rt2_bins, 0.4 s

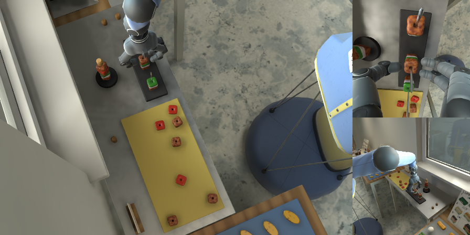R 742 -270 72, 0 -1 -100, -97 -25 0, 40, tips 0 -32 158, 15 31 160, -15 31 161. Base. Camera 717 325 1342, -4 -28 -96, -99 15 0

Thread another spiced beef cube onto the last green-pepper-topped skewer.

0 128 128 146 128 128 128 186 128 128 128 128 128 128 128 128 128 128 128 128
